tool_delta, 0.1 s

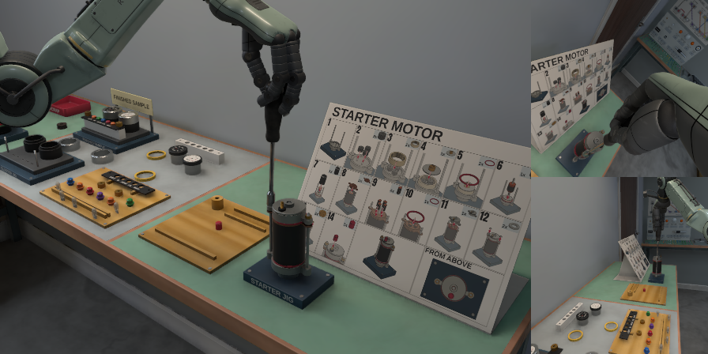R 4 248 841, 0 100 0, 89 0 -45, 5, tips 22 56 145, 27 69 151, -3 93 157, -16 63 143. Base. Camera 580, 0 42 91, 100 1 0

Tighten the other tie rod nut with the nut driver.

R502504502501500530495t498507497i500499500m500492500r501496498 B500500500
